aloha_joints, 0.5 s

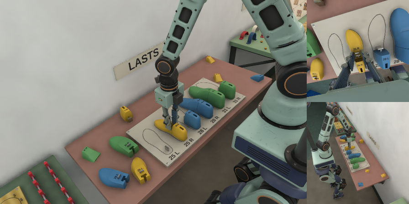R joints -28 29 -2 128 3 23 23, 363 162 61, 0 0 -100, 1 -100 0, 27. Torso joints 377. Base. Camera -107 616 724, 60 -48 -64, -68 -73 -10
[-0.485, 0.502, -0.036, 2.243, 0.045, 0.397, 0.401, 0.20, 0.377, 0.000, 0.000, 0.000]

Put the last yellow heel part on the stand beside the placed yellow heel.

[-0.480, 0.481, -0.046, 2.135, 0.040, 0.526, 0.402, 0.38, 0.377, 0.000, 0.000, 0.000]
